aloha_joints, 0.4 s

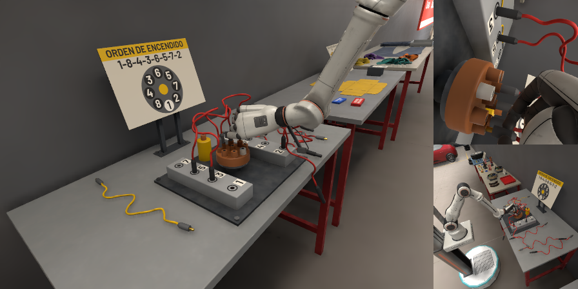R joints -3 37 118 5 -55 -53, 777 28 956, 79 -44 -42, 51 86 5, 0, tips 24 51 154, 26 80 156, 9 64 89, -14 61 79, -31 60 72. Torso joints 588. Base. Camera 247 737 1328, 61 -67 -43, -76 -64 -7
[-0.047, 0.644, 2.060, 0.093, -0.965, -0.922, 0.00, 0.024, 0.051, 0.154, 0.026, 0.080, 0.156, 0.009, 0.064, 0.089, -0.014, 0.061, 0.079, -0.031, 0.060, 0.072, 0.588, 0.000, 0.000, 0.000]

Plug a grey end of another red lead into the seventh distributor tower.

[-0.046, 0.670, 2.054, 0.101, -0.986, -0.921, 0.00, 0.029, 0.079, 0.138, 0.032, 0.053, 0.138, 0.009, 0.064, 0.088, -0.014, 0.062, 0.079, -0.031, 0.059, 0.072, 0.587, 0.000, 0.000, 0.000]
